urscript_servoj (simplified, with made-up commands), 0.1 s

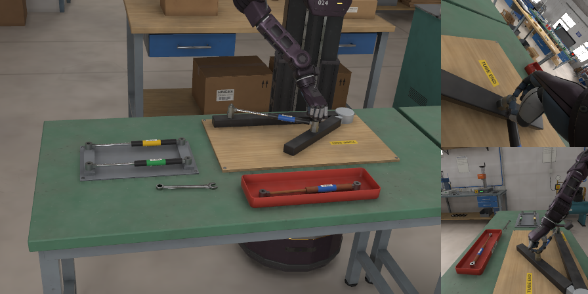R joints 84 37 -125 94 -144 25 -114, 524 -108 69, 0 -1 -100, 85 53 -1, 3, tips 14 28 90, 15 50 91, 6 36 61, -8 34 54, -18 33 49. Torso joints 808. Base. Camera 2119 -576 843, -87 9 -48, 7 100 6
servoj([1.4624, 0.6505, -2.1881, 1.6370, -2.5046, 0.4432, -1.9948])
rq_move(247)
set_thumb([0.014, 0.028, 0.090])
set_index([0.015, 0.050, 0.091])
set_middle([0.006, 0.036, 0.061])
set_ring([-0.008, 0.034, 0.054])
set_little([-0.018, 0.033, 0.049])
set_torso([0.808])
set_base([0.000, 0.000, 0.0000])

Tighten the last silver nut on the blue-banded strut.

servoj([1.2972, 0.6364, -1.9434, 1.7202, -2.6395, 0.9691, -1.5624])
rq_move(255)
set_thumb([0.015, 0.035, 0.086])
set_index([0.016, 0.043, 0.087])
set_middle([0.006, 0.036, 0.059])
set_ring([-0.008, 0.034, 0.052])
set_little([-0.017, 0.033, 0.048])
set_base([0.000, 0.000, 0.0003])
